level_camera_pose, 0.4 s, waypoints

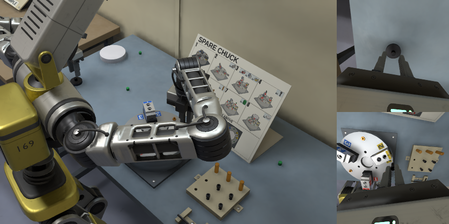R 49 846 870, 0 100 0, 89 0 -47, 10. L -402 974 1313, -1 100 0, 70 1 -72, 34. Base. Camera 1032, 0 68 74, 100 1 0
R512711468500600500589500453010 L400743578499600500570501428034 B500500500

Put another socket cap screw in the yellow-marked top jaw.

R510714475500600500599500485000 L400744578
